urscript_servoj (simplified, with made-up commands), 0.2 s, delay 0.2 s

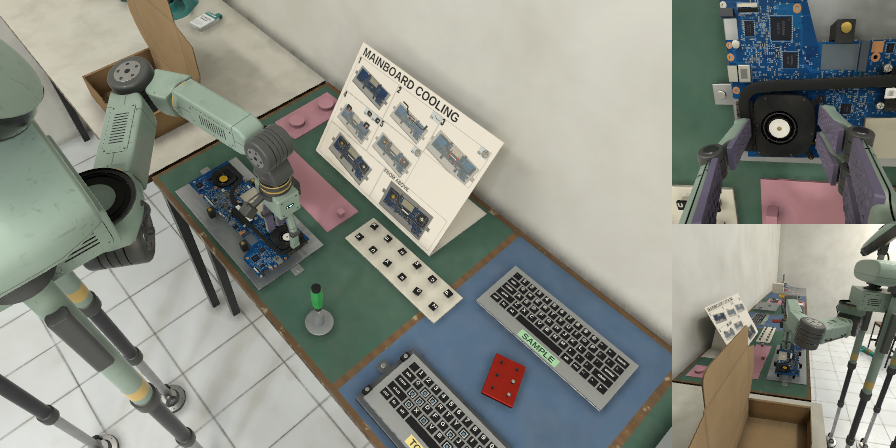R joints -60 95 79 140 77 89 100, 524 -70 53, -1 -6 -100, 0 100 -6, 61. Torso joints 616. Base. Camera 193 -644 974, 38 45 -81, 77 -64 0
servoj([-1.0545, 1.6597, 1.3829, 2.4464, 1.3496, 1.5600, 1.7409])
rq_move(125)
set_torso([0.616])
set_base([0.000, 0.000, 0.0000])

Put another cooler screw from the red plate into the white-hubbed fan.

servoj([-1.0543, 1.6694, 1.3555, 2.4405, 1.3222, 1.5705, 1.7422])
set_base([0.000, 0.000, -0.0001])
